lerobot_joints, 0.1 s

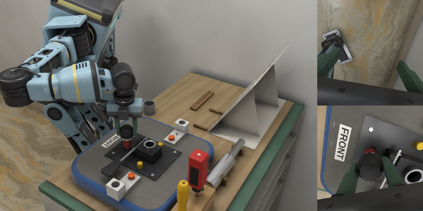R joints 117 109 -93 126 -90 92 -74, 275 -512 977, 0 0 -100, 100 2 0, 45. L joints 21 10 -118 23 -4 -17 91, -25 279 340, -4 9 -100, 50 87 6, 110. Torso joints 447. Base. Camera 448 -1388 1648, -6 84 -54, 100 7 0
{"right_j1.pos": 116.8, "right_j2.pos": 108.5, "right_j3.pos": -93.4, "right_j4.pos": 126.2, "right_j5.pos": -90.4, "right_j6.pos": 91.9, "right_j7.pos": -73.7, "right_grip.pos": 41, "left_j1.pos": 20.9, "left_j2.pos": 10.5, "left_j3.pos": -117.8, "left_j4.pos": 22.8, "left_j5.pos": -3.6, "left_j6.pos": -17.3, "left_j7.pos": 91.3, "left_grip.pos": 100, "t1.pos": 447.1, "forward.pos": 0.0, "left.pos": 0.0, "turn_left.pos": 0.0}

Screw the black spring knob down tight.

{"right_j1.pos": 115.7, "right_j2.pos": 108.5, "right_j3.pos": -92.6, "right_j4.pos": 126.3, "right_j5.pos": -90.3, "right_j6.pos": 91.5, "right_j7.pos": -47.7, "right_grip.pos": 32, "left_j1.pos": 21.0, "left_j2.pos": 10.5, "left_j3.pos": -117.8, "left_j4.pos": 22.9, "left_j5.pos": -3.6, "left_j6.pos": -17.4, "left_j7.pos": 91.3, "left_grip.pos": 100, "t1.pos": 447.1, "forward.pos": -0.1, "left.pos": 0.0, "turn_left.pos": 0.0}
